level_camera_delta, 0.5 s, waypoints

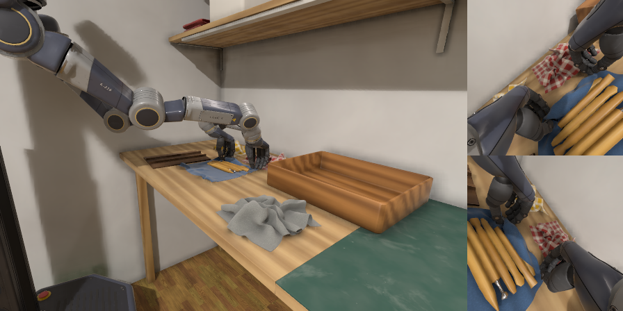R 76 295 912, 0 100 2, 39 -2 92, 0, tips 16 49 119, 20 56 123, 4 56 123, -13 57 122, -27 59 110. L -30 295 1022, 3 100 -5, -85 0 -53, 12, tips 15 -32 124, 21 -60 125, 4 -58 125, -12 -59 122, -28 -60 109. Base. Camera 1070, 0 27 96, 100 -1 0

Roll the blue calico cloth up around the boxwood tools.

R497500498499500500500t502513494i500488496m500496499r500495500l500496500 L500500500501501500488t500494500i500507500m500509500r500510500l500511500
